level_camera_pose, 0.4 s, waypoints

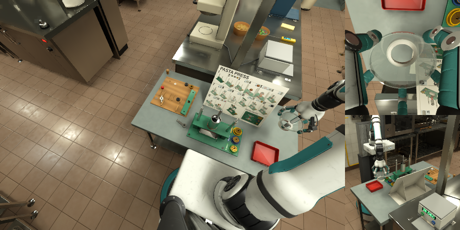R 638 657 319, 1 100 1, -22 0 98, 110, tips 0 -64 147, 60 -20 147, 37 50 147, -37 51 147, -60 -20 147. Base. Camera 890, 0 88 47, 100 0 0
R659664330501600501478500598110t500500500i500500500m500500500r500500500l500500500 B500500500

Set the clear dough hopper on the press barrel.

R629646320500600500478500598095t500508500i487505499m493490499r508489499l513505499
